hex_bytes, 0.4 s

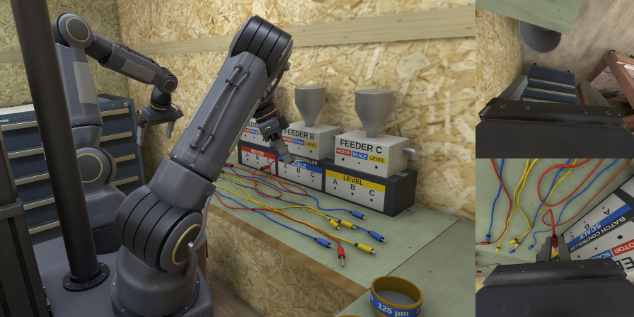R 122 284 904, 41 91 -7, 17 0 98, 12. L -311 277 1192, -32 91 28, -67 0 -74, 110. Base. Camera 1180, -1 30 96, 100 5 0

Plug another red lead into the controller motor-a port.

B8CB3C69768B7FF4D1FFF7A27ED81A8157F37FA000800800800
